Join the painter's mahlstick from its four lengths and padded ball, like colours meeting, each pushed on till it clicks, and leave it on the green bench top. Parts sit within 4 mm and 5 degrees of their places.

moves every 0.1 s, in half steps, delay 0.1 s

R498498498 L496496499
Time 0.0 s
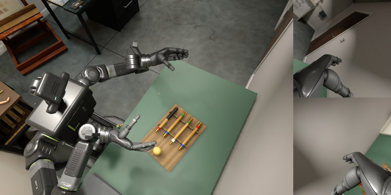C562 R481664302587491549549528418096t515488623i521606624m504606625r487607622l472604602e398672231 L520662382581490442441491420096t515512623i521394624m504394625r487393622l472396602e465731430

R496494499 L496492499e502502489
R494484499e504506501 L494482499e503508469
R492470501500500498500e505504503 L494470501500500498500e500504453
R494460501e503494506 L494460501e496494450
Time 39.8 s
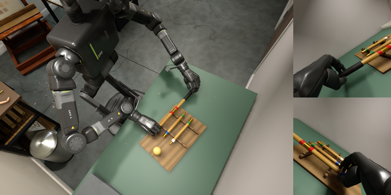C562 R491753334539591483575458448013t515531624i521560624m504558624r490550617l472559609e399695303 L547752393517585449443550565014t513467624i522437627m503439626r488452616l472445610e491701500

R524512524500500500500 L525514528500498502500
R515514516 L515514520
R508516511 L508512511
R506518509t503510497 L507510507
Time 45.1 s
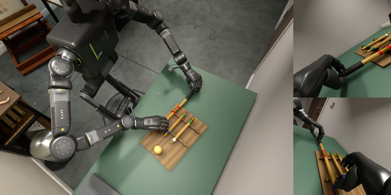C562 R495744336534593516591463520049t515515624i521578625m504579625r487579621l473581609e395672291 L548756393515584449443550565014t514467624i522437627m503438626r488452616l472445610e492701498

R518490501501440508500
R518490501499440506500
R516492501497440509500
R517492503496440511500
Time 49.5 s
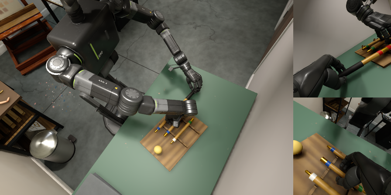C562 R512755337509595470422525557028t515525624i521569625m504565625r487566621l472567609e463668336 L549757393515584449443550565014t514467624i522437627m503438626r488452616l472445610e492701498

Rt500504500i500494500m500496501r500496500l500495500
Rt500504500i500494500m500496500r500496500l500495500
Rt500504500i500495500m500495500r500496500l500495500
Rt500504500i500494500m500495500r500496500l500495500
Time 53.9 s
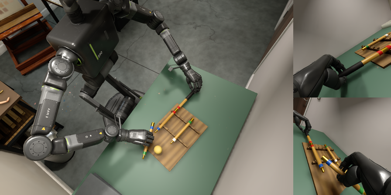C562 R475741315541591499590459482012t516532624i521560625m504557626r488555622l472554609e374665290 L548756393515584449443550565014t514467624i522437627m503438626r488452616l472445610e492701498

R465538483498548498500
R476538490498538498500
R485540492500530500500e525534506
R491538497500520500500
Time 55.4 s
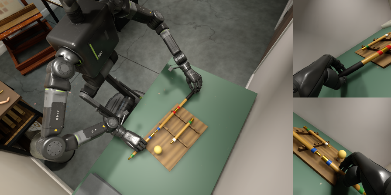C562 R467756310538591483575459449012t516532624i521560625m504557626r488555622l472554609e380676293 L548756393515584449443550565014t514467624i522437627m503438626r488452616l472445610e492701498

R500498502
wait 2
R500498502
R505496503498498500500
R509496507496496503500
R510498509496496503500
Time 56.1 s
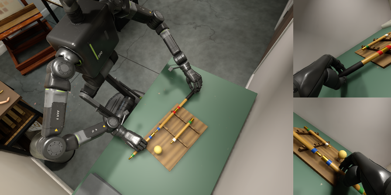C562 R468756311538591482576458450012t516532624i521560625m504557626r488555622l472554609e381676293 L548756393515584449443550565014t514467624i522437627m503438626r488452616l472445610e492701498

R508498509
R508498509
R508496509
R508498509t498517495m501494497
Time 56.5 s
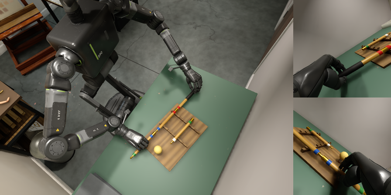C562 R470756313537591482577459451012t516532624i521560625m504557626r488555622l472554609e383678293 L548756393515584449443550565014t514467624i522437627m503438626r488452616l472445610e492701498

R508498509
R508498509
R508498509
R508498509
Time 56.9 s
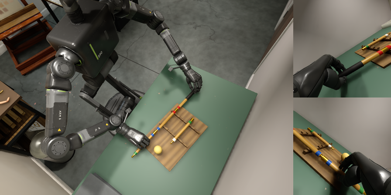C562 R472756314537591482577459451012t515532625i521560625m505557625r488555622l472554609e384679293 L548756393515584449443550565014t514467624i522437627m503438626r488452616l472445610e492701498

R508496509
R508496509
R508498509
R505498507
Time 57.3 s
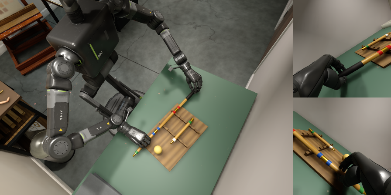C562 R473756316537591482577459451012t515531625i521560625m505557625r488555622l472554609e385680294 L549756393515585449443550565014t513467624i522437627m503438626r488452616l472445610e492701498

R498498500t500518494i500492498 L498498500
hold
hold
hold
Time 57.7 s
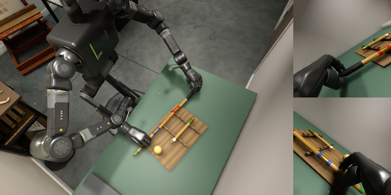C562 R473756316537591482577459451012t515531625i521560626m505557625r488555622l472554609e385680294 L549756394515585449443550565014t513467624i522437627m503438626r488452616l472445610e492701498

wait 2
R500498502t501522492i500489496r500497498
R501498506t503533485i499483493m500491495r500495498
R506498509t503537483i499481492m500489495
R512498514t503537482i499480492m500488495l501499500
R517496517
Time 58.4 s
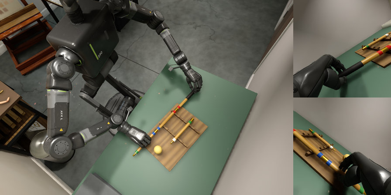C562 R474756316537591481577459451011t515532624i522559626m504557625r487554621l472554609e386681294 L549756394516585449443550565014t513467624i522437627m503438626r488452616l472445610e492701498

R518496521
R516496522
R515498520
R513498518
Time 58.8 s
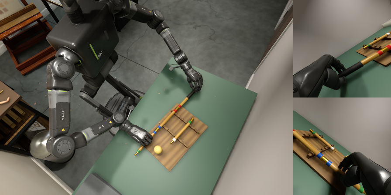C562 R476756318537591480576459451011t514532624i524559626m504557626r487555622l473554609e388682295 L550756395516585450443550565014t511467623i521437627m503438626r488452616l472445610e492701498

Rt506538482r501494497
Lr501500500
Lr501501500
hold
Rt507542478i496479490m501488493
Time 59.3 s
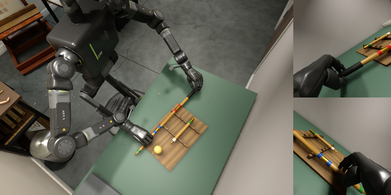C562 R476756318537591480576459451011t514532625i524559626m504556625r487554621l473554609e388683295 L550756395516585450443550565014t511467623i522437627m503438626r489452617l472445610e492701498

R509496517i496478490 Lr501502500
R511496518m501487493
R515496520t509542477
R518496521
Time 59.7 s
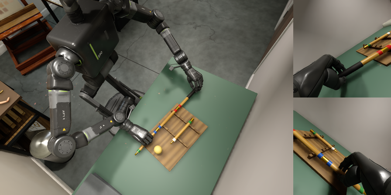C562 R476756318536591480576459451011t514532624i522559626m503556625r487554621l473554609e388683295 L550756395517585450443550565014t512467623i522437627m503438626r489452617l472445610e492700498

R516496524t507542477i498477489m501488494r501495498
R516496524
hold
hold
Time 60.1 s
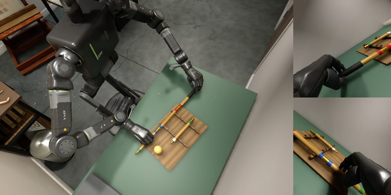C562 R477756319536591480576459450011t512532624i520559625m502556625r487554621l473554609e389683295 L551756396517585450443550565014t512467623i522437627m503438626r489452617l472445610e493700499

Lr500501500
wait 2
R509496517
R507496515
R501496508
R496496503
R491496497
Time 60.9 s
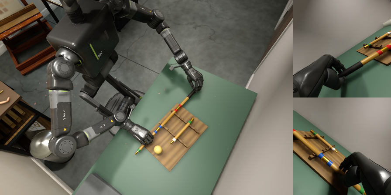C562 R476756318537591480577459451011t513532624i521559625m502556625r487554621l473554609e388683295 L550756395516585450443550565014t512467623i522437627m503438626r489452617l472445610e492701498

R489494494 L490494489
R493486497 L498488498
R503480506 L508480509
R522476523 L527476530
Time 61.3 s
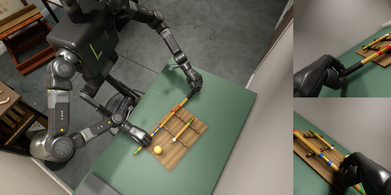C562 R475754317537591482577459451011t514532624i521559626m503556625r487554621l473554609e386681294 L550755394515585449443550565014t513467623i522436627m503438626r489453617l472445610e493699499

R539476542e541516505 L544476546
R558480559e563532516 L561482563
R570488572t505542478i499476489e577542526 L573490575
R575494577e583548537 L580494582
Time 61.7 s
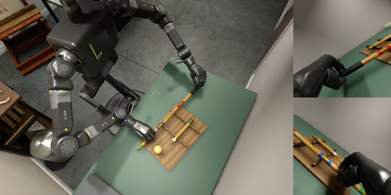C562 R484751326537591482577459451011t515532624i521559626m503556625r487554621l473554609e397687297 L559751404515584449443550565014t513467624i522436627m503438626r489453617l472445610e501688503

R573498577e584546543 L578498582
R564502569e574540545 L569502574
R552506556e561532541 L556506560
R539510542e546524535 L542508546
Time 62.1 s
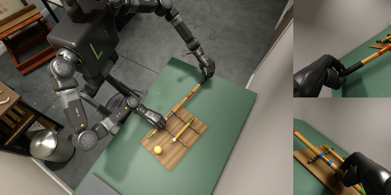C562 R499751342537591482577459452011t514533624i518559625m503557625r487554621l473554609e413695306 L574752419515584448443550565014t513467623i522436627m503438626r489453617l472445610e507679500

R529514530 L532512535
R517514517t504541478 L520512523
R508514509 L510512513
R500510502 L503510506
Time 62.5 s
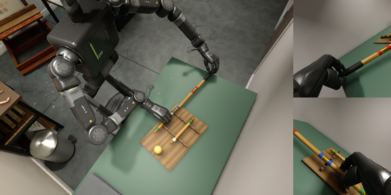C562 R505755349537591482577459452011t514533624i518559625m503557625r487554621l473554609e418699311 L580755426515584448443550565014t513467623i522436627m503438626r489453617l472445610e508680496

R498506498 L500506502
hold
hold
R495500495
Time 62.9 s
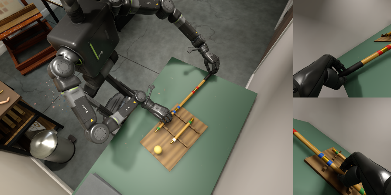C562 R505756349537591482577459452011t514533624i518559625m503557625r487554621l473554609e418699312 L581756426515584449443550565014t513467623i522436627m503438626r489453617l472445610e508681495

hold
Rt503541478
Rt501523492i501487495m501494497r500498499
R495496497t501500500i500499500m500499500r500499500
Rt500499500i500501500m500501500r500501500l500501500
R495496497t500499500i500502500m500502500r500502500l500502500
R495496497t499500499i500502499m500502499r500503500l500503500 L498496500
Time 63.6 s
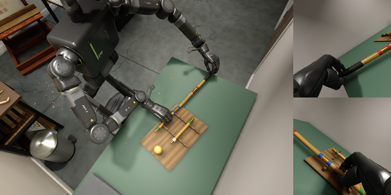C562 R505756349537591482577459451015t514530625i518561626m502558626r487555621l473554609e418699312 L581756426515584449443550565014t513467623i522436627m503438626r489453617l472445610e508681496

R496496499t499499500i500503500m500503500r500503500l500504500
R494492499t500494499i501508500m500509500r500509500l500509500
R492482499t501490500i502513500m501514500r500515500l499517500
R497468496500500498500t501486500i502516500m501516500r500519500l500520500
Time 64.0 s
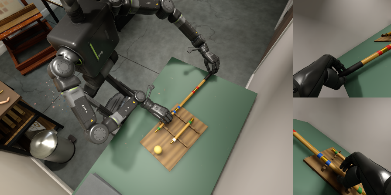C562 R504754349537591482577459451029t514525624i519569625m503567625r487564621l472565609e418699311 L581756426515584449443550565014t513467623i522436627m503438626r489453617l472445610e508681496

R504454489497500494500t501490500i502510500m501512500r500515500l499515500
R520452472494502491500i501504500l500509500e508478485
R537460455494504487500e512478486
R550480445494504487500e513484492
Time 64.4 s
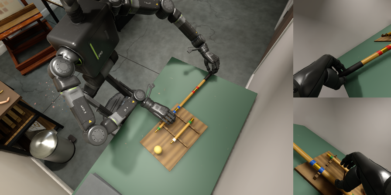C562 R510745342543587478573451452049t515515624i520579625m504579625r487579621l472581609e419695308 L581756426515584449443550565014t513467623i522436627m503438626r489453617l472445610e508681496

R552500443494502487500e512494500
R545508452494502489500
R529510467495502493500
R516504483497500494500
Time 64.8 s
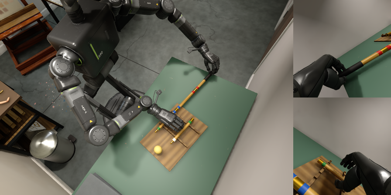C562 R519746334548584474569446453050t515515624i520579625m504579625r487579621l472581609e421694309 L581756426515584449443550565014t513467623i522436627m503438626r489453617l472445610e508681496

R505502493
hold
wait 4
R496498499
hold
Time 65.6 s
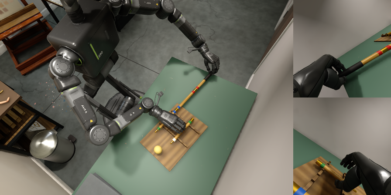C562 R520747333549583474569444453050t515515624i520579625m504579625r487579621l472581609e421695309 L581756426515584449443550565014t513467623i522436627m503438626r489453617l472445610e508681496

hold
hold
R500502498t500506500i501495500m500495500r500495500l500496500
R504508497
R510518496i500495500m500495500l500496500
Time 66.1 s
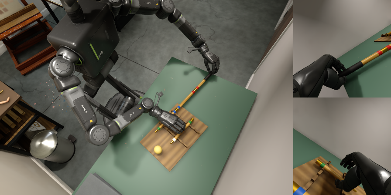C562 R520747332549583474569444453042t515518624i521575625m504575625r487576621l472578609e421695309 L581756426515584449443550565014t513467623i522436627m503438626r489453617l472445610e508681496

R515524493t500504500i500495500m500495500r500495500l500495500
R519528491i500495500m500495500
R519530491t500503500i500495500m500495500r500495500l501495500
R515524492t500503500i500495500m500495500r500495500l501495500e516504514
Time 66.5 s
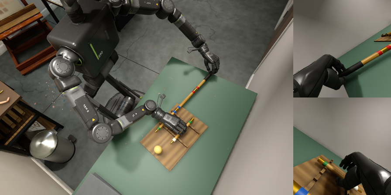C562 R524754331549583474569445453031t515523624i521568625m504569625r487570621l472572609e423697312 L581756426515584449443550565014t513467623i522436627m503438626r489453617l472445610e508681496

R509516494t500503500i500495500m500495500r500495500l500495500
R505508495t500503500i500495500m500495500r500495500l500495500
Rt500503500i500495500m500495500r500495500l500495500
Rt500504500i500495500m500495500r500495500l500495500
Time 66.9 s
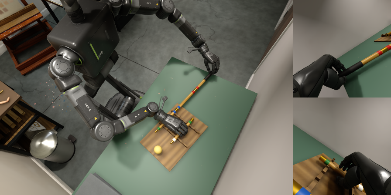C562 R526756330549583474569444453022t515526624i521562625m504562625r487563621l472565609e425697314 L581756426515584449443550565014t513467623i522436627m503438626r489453617l472445610e508681496

Rt500504500i500495500m500495500r500495500l500494500
Rt500504500i500495500m500495500r500495500l500494500
Rt500504500i500500499m500495500r500495500l500494500
Rt499500500i500500499m500495500r500495500l500494500
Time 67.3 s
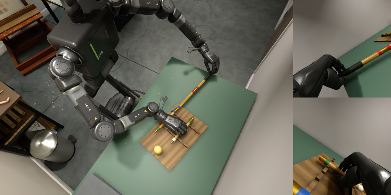C562 R526756330549583474569444453015t515529624i521560625m504557626r487557621l472558609e425697314 L581756426515584449443550565014t513467623i522436627m503438626r489453617l472445610e508681496

Rt500503499i500496499m500499499r500494500l500495500
Rt500509498i499492499m501498499
Rt501516495i499489497m501497497r501498499
Rt501518495m501495498r501497499
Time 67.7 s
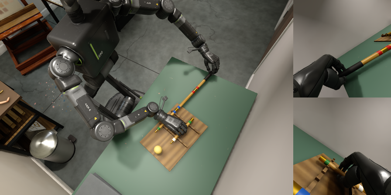C562 R526756330549583474569444453013t515530624i521559626m504557625r487554622l472554609e425697314 L581756426515584449443550565014t513467623i522436627m503438626r489453617l472445610e508681496

Ri500489497m500494498l500499500
Ri500489496
R498496498
R498490498r501496498
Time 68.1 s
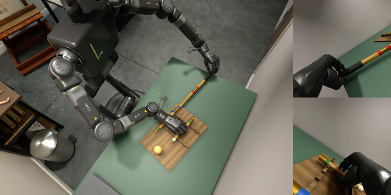C562 R526756330549583474569444453012t516531624i522558626m504556626r487554622l472553609e425697314 L581756426515584449443550565014t513467623i522436627m503438626r489453617l472445610e508681496

R494478499
R485466496
R468460491500502500500r500498499
R447460486
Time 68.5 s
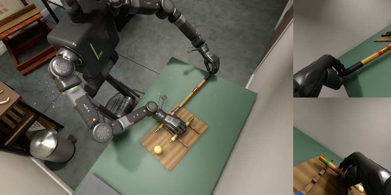C562 R521749329549583473568445453012t516530624i522558626m504556626r488554622l472553609e422695310 L581756426515584449443550565014t513467623i522436627m503438626r489453617l472445610e508681496

R422466482502500502500e444474454
R403472479e429470451
R393474475e420468454
R391476475500500502500e414468459
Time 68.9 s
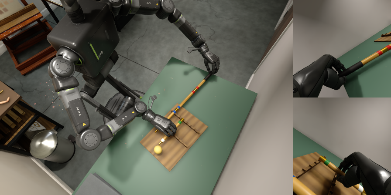C562 R502744325548584474569446452012t516530624i522558626m504556626r487554622l472553609e408690301 L581756426515584449443550565014t513467623i522436627m503438626r489453617l472445610e508681496

R391478475502500502500e413462464
R393482475e412460470
R400492474e419460477
R414508471500500502500
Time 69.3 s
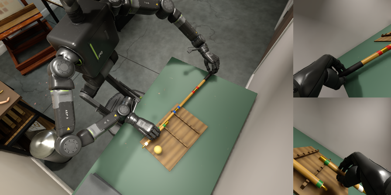C562 R481742320548584475569447452012t516530624i522558626m504556626r487554622l472553609e390682294 L581756426515584449443550565014t513467623i522436627m503438626r489453617l472445610e508681495

R430526469
R442542465
R454552465
R463550470502500502500
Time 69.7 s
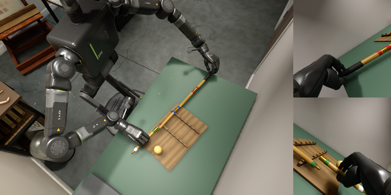C562 R470749313547585475570447452012t516530624i522558626m504556626r487554622l472553609e381678293 L580756426515584449443550565014t513467623i522436627m503438626r489453617l472445610e508681495

R472540478
R481526485
R490512491
R495504497
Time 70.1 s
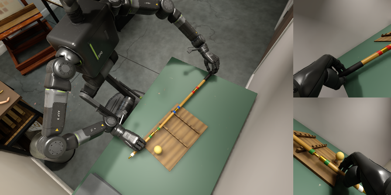C562 R466756310546585476570448451012t516530624i522558626m504556626r487554622l472553609e379679294 L580756426515584449443550565014t513467623i522436627m503438626r489453617l472445610e508681495

hold
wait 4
R502496502
hold
hold
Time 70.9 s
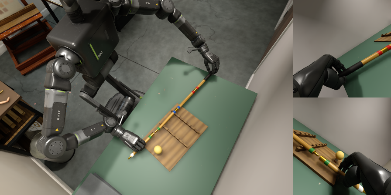C562 R467756310546585476570448451012t516530624i522558626m504556626r487554622l472553609e379679294 L580756426515584449443550565014t513467623i522436627m503438626r489453617l472445610e508681495

hold
R500500500
R504502501500498498500
R509502503502496498500
R509500505
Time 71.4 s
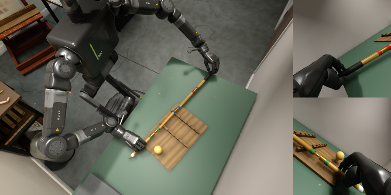C562 R468756310547585477570448452012t516530624i522558626m504556626r487554622l472553609e380679294 L580756426515584449443550565014t513467623i522436627m503438626r489453617l472445610e508681495

R509498507t501518494i499490497m500495497
R508498509
R508498509
R508498509
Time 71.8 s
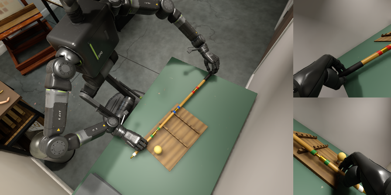C562 R470756312547585478571448452012t516530624i522558626m503556625r487554622l472553609e381681294 L580756426515584449443550565014t513467623i522436627m503438626r489453617l472445610e508681495

R508498509
R506498509
R508496509e514502500
R508496509
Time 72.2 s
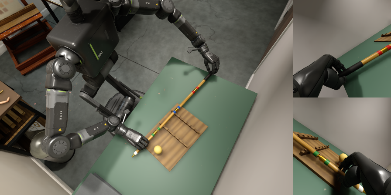C562 R471756313548585478571448452012t516530624i522558626m503556625r487554622l472553609e383682295 L580756426515584449443550565014t513467623i522436627m503438626r489453617l472445610e508681495

R508498509
R506500509
R506498509
R498498500 L498498500
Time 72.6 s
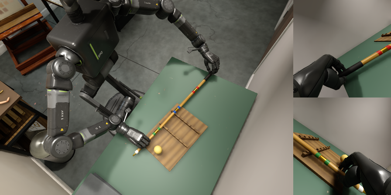C562 R473756314547585477571448452012t516530624i522558626m503556625r487554622l472553609e384682295 L581756426516585449443550565014t513467623i522436627m503438626r489453617l472445610e508681495

hold
hold
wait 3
R500498502
R503496506t502528489i499484494m501492496r501496498
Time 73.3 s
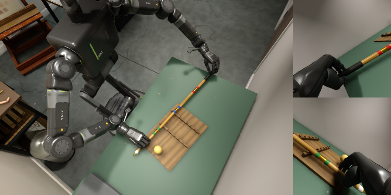C562 R473756314547585478571448452012t516530624i522558626m503556625r487554622l472553609e384682295 L581756426515584449443550565014t513467623i522436627m503438626r489453617l472445610e508681495

R508496511t504540480i498477489m501489494r501495498
R513498518t504541479m501488494
R518498521t505542479i497475489m501487494l500498500
R520496523r501494497
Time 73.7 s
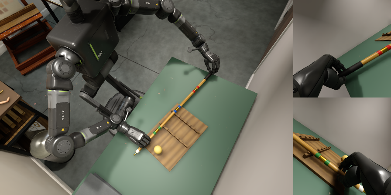C562 R474756316547585477570448452011t515531624i522558626m503556625r488554622l472552610e385684296 L582756428516585450443550565014t512467623i522436627m503438626r489453617l472445610e508681496

R520496523
R518496523
R516498522
Rt506543478i497476488r500495498
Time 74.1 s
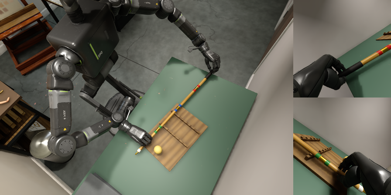C562 R476756317547585476570448451011t514530624i522557626m503555625r488553621l472551609e387685296 L582756429517585450442550565014t512467623i522436627m503438626r489453617l472445610e508681496

hold
hold
R506498513
R504498510
R497498505
